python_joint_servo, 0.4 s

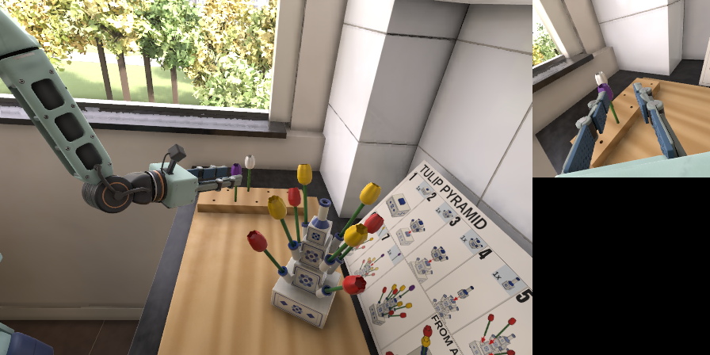R joints -30 27 -25 137 -24 -63 -162, 597 160 1088, 87 43 -24, 45 -89 0, 44. Torso joints 389. Base. Camera 447 -464 1468, 33 80 -51, 94 -34 8
arm.servo_j([-0.518, 0.473, -0.439, 2.385, -0.421, -1.101, -2.825])
arm.gripper.move(0.044)
torso.move(0.389)
base.move(0.000, 0.000, 0.000)

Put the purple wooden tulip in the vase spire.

arm.servo_j([-0.547, 0.544, -0.402, 2.326, -0.402, -1.103, -2.827])
